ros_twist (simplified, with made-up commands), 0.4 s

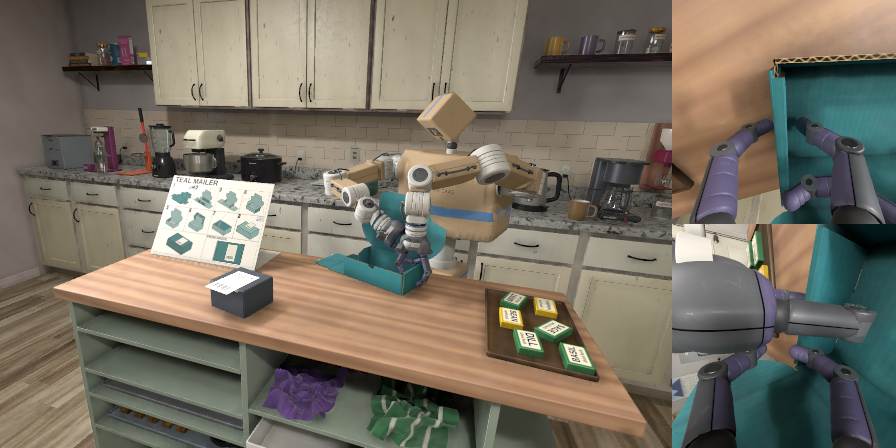R 414 106 88, -8 87 -48, 5 -48 -88, 25, tips 0 -29 146, 0 13 141. L 463 104 27, -5 0 -100, 0 -100 0, 26, tips 0 22 146, 0 -21 147. Base. Camera 1370 551 468, -74 -61 -27, -64 77 3

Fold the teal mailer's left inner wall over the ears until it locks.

right_twist: {linear: {x: 0.006, y: 0.020, z: 0.087}, angular: {x: 0.00, y: -0.01, z: 0.09}}
right_gripper: {position: 0.083}
right_thumb: {thumb_x: 0.000, thumb_y: 0.000, thumb_z: 0.000}
right_index: {index_x: 0.000, index_y: 0.000, index_z: 0.000}
left_twist: {linear: {x: 0.000, y: 0.002, z: -0.001}, angular: {x: 0.00, y: 0.00, z: 0.00}}
left_gripper: {position: 0.026}
left_thumb: {thumb_x: 0.000, thumb_y: 0.000, thumb_z: 0.000}
left_index: {index_x: 0.000, index_y: 0.000, index_z: 0.000}
cmd_vel: {linear: {x: 0.000, y: 0.000}, angular: {z: 0.000}}
